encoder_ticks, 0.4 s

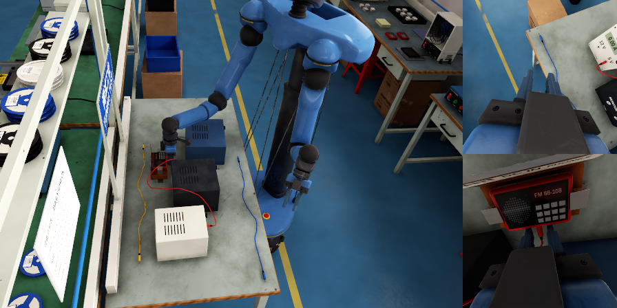R joints -10 30 70 0 -100 40, 606 -120 52, 0 0 -100, -49 -87 0, 30. L joints 44 6 130 10 -100 -12, 429 501 216, 54 28 -80, 46 -89 -1, 30. Torso joints 665. Base. Camera 1259 1017 1352, -49 -53 -69, -79 61 9
1929,2392,2847,2045,908,2499,30,2548,2111,3532,2159,916,1913,30,665,0,0,2048

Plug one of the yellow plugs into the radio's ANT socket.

1929,2394,2852,2045,901,2499,30,2549,2111,3532,2160,916,1913,30,665,0,0,2048
